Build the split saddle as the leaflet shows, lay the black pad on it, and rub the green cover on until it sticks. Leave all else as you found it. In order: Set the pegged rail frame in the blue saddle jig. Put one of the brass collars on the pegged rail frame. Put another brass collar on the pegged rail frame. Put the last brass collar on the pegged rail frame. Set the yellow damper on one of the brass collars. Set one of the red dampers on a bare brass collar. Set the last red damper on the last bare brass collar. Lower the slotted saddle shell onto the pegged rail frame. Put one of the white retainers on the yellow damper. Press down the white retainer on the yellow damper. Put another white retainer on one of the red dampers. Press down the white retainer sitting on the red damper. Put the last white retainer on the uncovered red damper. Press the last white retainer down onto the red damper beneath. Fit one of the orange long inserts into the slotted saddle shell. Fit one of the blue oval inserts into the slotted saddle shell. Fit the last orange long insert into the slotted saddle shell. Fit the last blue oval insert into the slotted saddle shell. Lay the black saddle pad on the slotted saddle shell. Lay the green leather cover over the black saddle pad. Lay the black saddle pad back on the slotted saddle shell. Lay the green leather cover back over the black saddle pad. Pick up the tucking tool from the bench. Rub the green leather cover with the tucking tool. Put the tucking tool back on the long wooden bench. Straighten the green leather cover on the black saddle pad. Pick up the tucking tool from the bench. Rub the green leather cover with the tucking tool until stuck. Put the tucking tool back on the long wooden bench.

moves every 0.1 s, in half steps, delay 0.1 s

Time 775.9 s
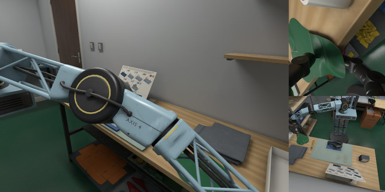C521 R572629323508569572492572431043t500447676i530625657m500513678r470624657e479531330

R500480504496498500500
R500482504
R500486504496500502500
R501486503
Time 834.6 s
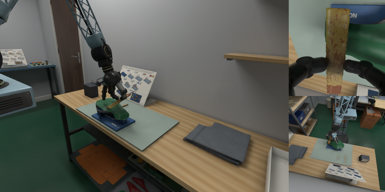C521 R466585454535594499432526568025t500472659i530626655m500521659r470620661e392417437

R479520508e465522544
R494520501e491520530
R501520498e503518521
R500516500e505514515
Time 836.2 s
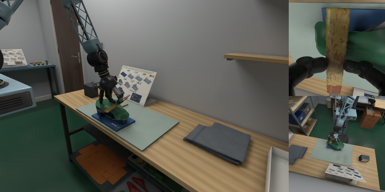C521 R463591454535594500432526569025t500472659i530628653m500521659r470620661e391422444

R499502483
R499502483
R501502484
R501500487
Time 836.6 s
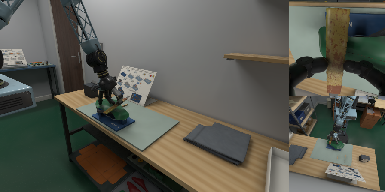C521 R463592450536593499432527568025t500472659i530629653m500521659r470620661e390422444

R501500491
R500500496
R499500497
hold
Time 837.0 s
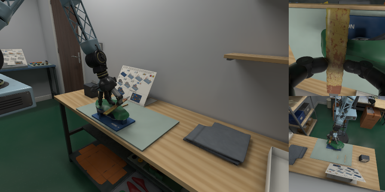C521 R463592449536593499432527568025t500472659i530628654m500521659r470620661e390422444

hold
R500494500
R500486500
R500476500
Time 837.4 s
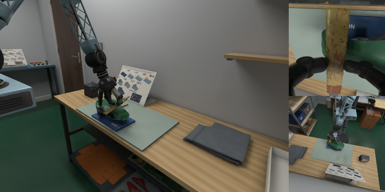C521 R463590449536593499432527568025t500472659i530627654m500521659r470620661e389421443

R497472501
R484472511503498502500
R466478521507498504500
R446488532511498509500
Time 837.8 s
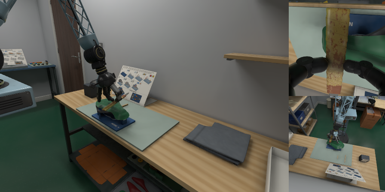C521 R459585451535594501431525568025t500472659i530627655m500521659r470620661e386416437

R432500540514496511500
R427510544516494512500
R426520543516494515500
R434530541516496515500
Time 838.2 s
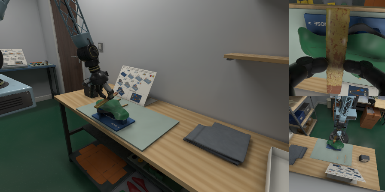C521 R444587460527596512427512568025t500472659i530627655m500521659r470620661e389413431

R446538532516496512500
R463538521512496510500
R481536512507496507500
R494530506504498505500
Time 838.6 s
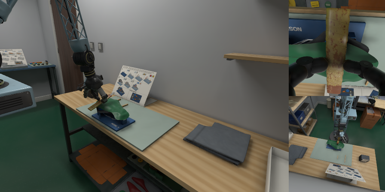C521 R436595466520596521425502566025t500472659i530627655m500521659r470620661e397417434

R500524504
R502516504
R503514502
R503508502
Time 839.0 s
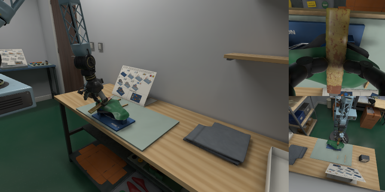C521 R436599466519596521425500566025t500472659i530627655m500521659r470620661e401420437

R502504501
hold
hold
R493504512499500497500
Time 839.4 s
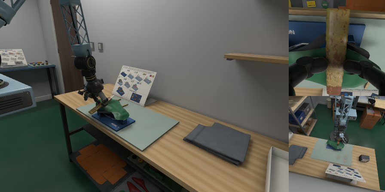C521 R436599467519596522425500566025t500472659i530627655m500521659r470620661e401420437

R482504524496502495500
R475506536493504493500
R474510541494504491500e425518554
R477512540494502491500e431520549
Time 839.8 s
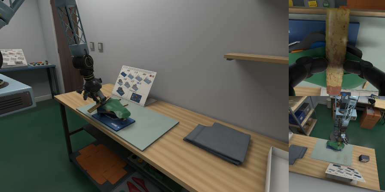C521 R432599472524595518427506568025t500472659i530627655m500521659r470620661e389422445

R481512538494502494500e440520542
R492508516498500499500t500506499e478512519
R509504489503498502500m500488494e531498489
R524500466506498506500e566490466
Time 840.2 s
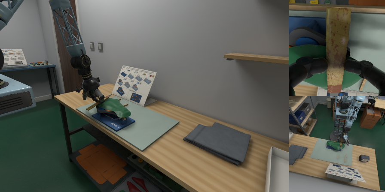C521 R430600476526595516427508568026t500473658i530627655m500522660r470620661e383423448

R528498459506496509500e583488455
R528498459506496509500t500504499e584490449
R530502464506498509500e584494449
R529504469506498509500e583498448
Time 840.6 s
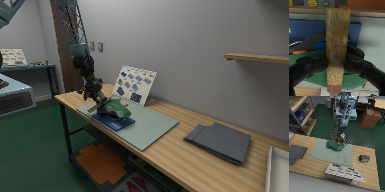C521 R435599468520596521425501567025t500472659i530627655m500520659r470620661e399421438

R527502472507496507500e579498446
R526502474507496507500e576500444
R528502475506498509500e574502440
R533504474506498509500
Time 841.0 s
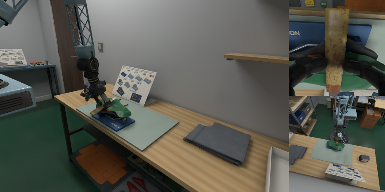C521 R441600462515596526424494565025t500471660i530627655m500519659r470620661e414421427

R539504472506498506500
R538504474504498505500
R532504475504498505500
R523498479
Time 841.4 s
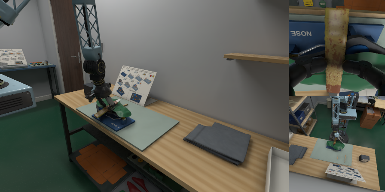C521 R449601457511595529423490563025t500471660i530627655m500519659r470620661e427422415

R512488484
R505478503493500507500
R505476522483500515500
R512478541477500518500
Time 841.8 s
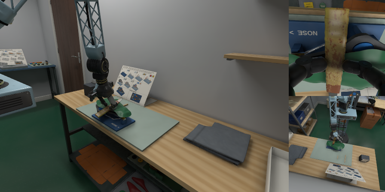C521 R451597457506597524424489564025t500471660i530627655m500519659r470620661e431421406

R509482553474500519500
R506486565474500519500
R509490572472500518500
R510494577470500517500
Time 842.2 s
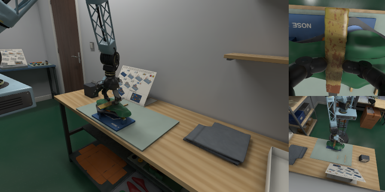C521 R452594469493600504425491566025t500471660i530627655m500519659r470620661e440428406

R510498585470500514500
R511506580471498512500
R511516569474498512500
R507520545480498509500
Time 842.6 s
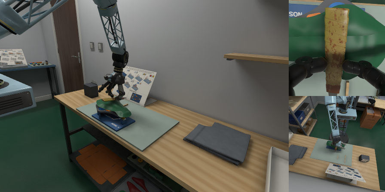C521 R455595485482597483425498566025t500471660i530627655m500519659r470620661e445442422

R500518522488500504500
R497514505
R496512500
R497510498
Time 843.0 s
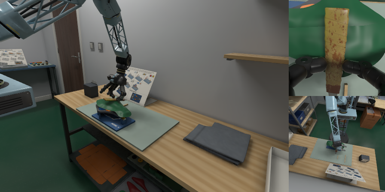C521 R455599488480596478425500566025t500471660i530627655m500519658r470620661e446447428

hold
hold
hold
R485506516499498497500
R470506533496498495500
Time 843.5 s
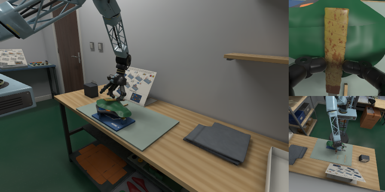C521 R455599488481596478425500566025t500470660i530627655m500519658r470620661e445447429

R458508537493496493500
R460508526493496493500
R488506504499500497500
R521502482506502506500
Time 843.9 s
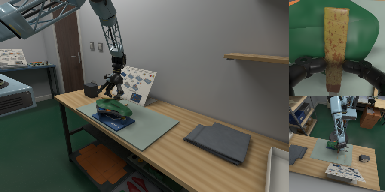C521 R447599495486595473424507564025t500471659i530627655m500519659r470620661e440448437

R547500463510504511500
R560502450513506513500
R555508440512506515500
R548512436512506515500
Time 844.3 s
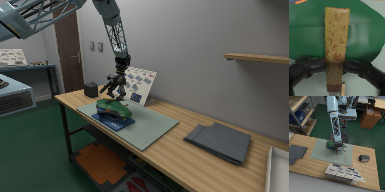C521 R457599487479596480425497567025t500471659i530627655m500520659r470620661e449448424

R538514444508504510500
R529510454504502505500
R519500474503502502500
R512488484
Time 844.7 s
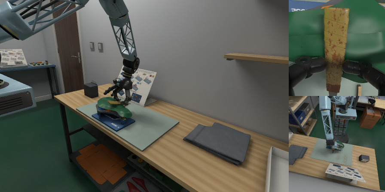C521 R464601477472595485427489568025t500471660i530627655m500519658r470620661e455449414

R511472479508500495500
R510460469511500490500
R521456463510500492500e486454448
R537458464504500493500e492466452
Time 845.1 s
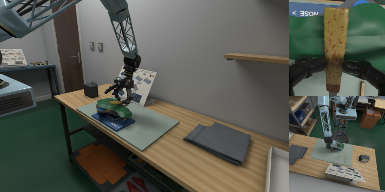C521 R467594471476597491427488568025t500470660i530627655m500519658r470620661e452441405

R557468455503500492500e496474455
R569474447504500490500
R576480439504500490500
R578484441504500490500
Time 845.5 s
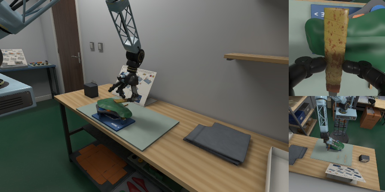C521 R480588461482598494426491567025t500470660i530627655m500519658r470620661e452436395

R578488441503500488500
R579488439503500488500
R577492438503500488500
R578496441505498489500
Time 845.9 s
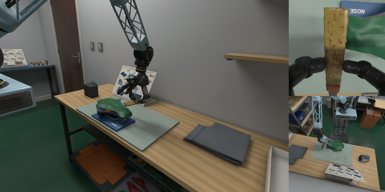C521 R497585448490599497426495567025t500470660i530627655m500519658r470620661e452434387

R575498441505498489500
R571500443503500488500
R558508454
R541512469502500494500
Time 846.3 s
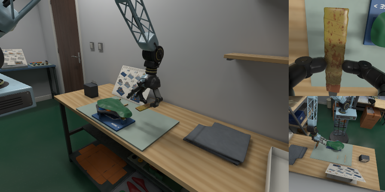C521 R513585436498600499425499566025t500470660i530627655m500519658r470620661e455436379

R522508483
R506500494
hold
R499500502
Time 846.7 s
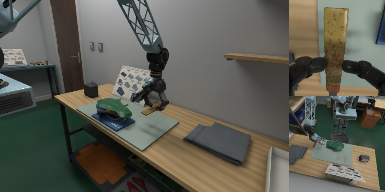C521 R517587433500600500425500566025t500470660i530627655m500519658r470620661e455436378

hold
hold
R477488514498506496500
R455476526493514493500
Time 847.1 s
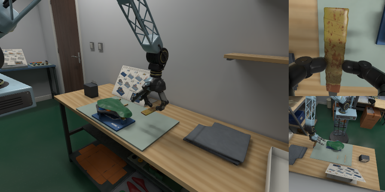C521 R516586433501600499426501567025t500470660i530627655m500519658r470620661e454435380

R436472538489520488500
R429478540487524487500e444460569
R429484540484526488500e448470571
R432484540483526489500
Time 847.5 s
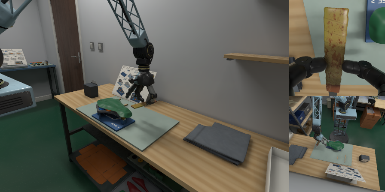C521 R502582441509599490439514578025t500470660i530627655m500519658r470620661e442426394

R430486543483526489500
R428486542481526488500
R431488542480526490500
R430488543481526493500
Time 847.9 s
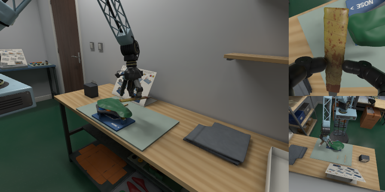C521 R487579450513596475458528586025t500470660i530627655m500519658r470620661e431423411

R430490543481526493500
R430490543480526494500
R429492545480528494500
R430494543479528496500
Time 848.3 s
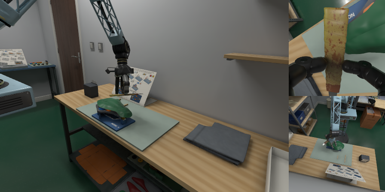C521 R471577459511591460477542588025t500470660i530627655m500519658r470620661e423425425

R430494543478526498500
R432494544479526499500
R431498542479526499500
R434500541479526499500e496538552
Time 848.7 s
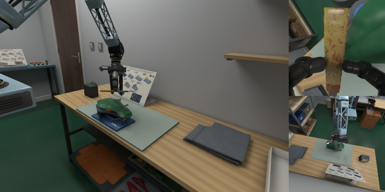C521 R456575468503584445496555583025t500470660i530627655m500519658r470620661e419431438

R440504538483522501500
R450510530489516502500
R470522517494508501500
R490530505
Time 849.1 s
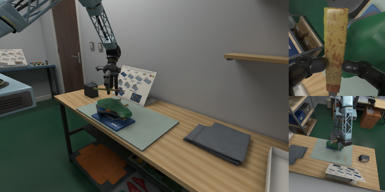C521 R445578475496578438505562578025t500470660i530627655m500519658r470620661e419438446

R500532500
R501528498
R501522498
R500518500
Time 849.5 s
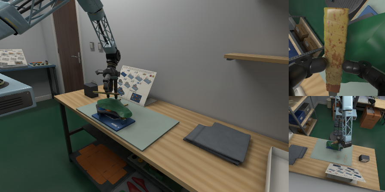C521 R445584475496578438505563578025t500470660i530627655m500519658r470620661e420441449

R500512500
hold
hold
hold
R502498497
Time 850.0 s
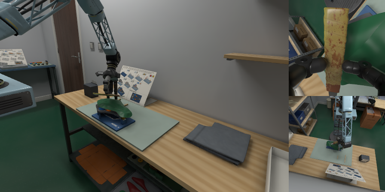C521 R445586475496578438505562578025t500470660i530627655m500519658r470620661e421442449

R501498491
R501498487
R500498486
R500500486
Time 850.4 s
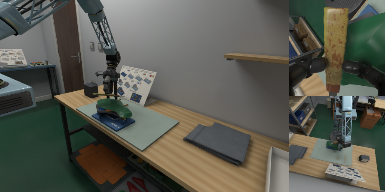C521 R446585473496578438505562578025t500470660i530627655m500519658r470621661e421441448

R501500484
R500500486
R499498490
hold
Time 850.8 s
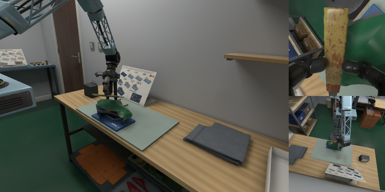C521 R445586470496578438505562578025t500470660i530627655m500519658r470621660e421440447

hold
hold
R501498506
R502492511
R503480514
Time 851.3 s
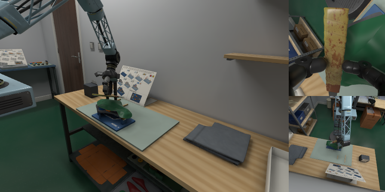C521 R446585470496578438505562578025t500470660i530627655m500519658r470621660e421440447

R502468511
R502456504
R508452495
R530464479502496501500
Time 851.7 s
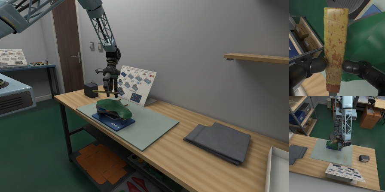C521 R446578472496578438505562578025t500470660i530627655m500519658r470621661e419436444

R550482466504492500500
R555496462507488500500
R548500466510486499500
R544500468510486499500
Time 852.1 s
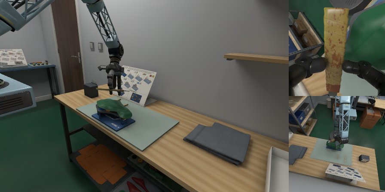C521 R456574465500581441500559581025t500470660i530627655m500519658r470621661e420431437

R546500468509486501500
R546502468511486502500
R545504467512486500500
R544504468510486499500e515486462
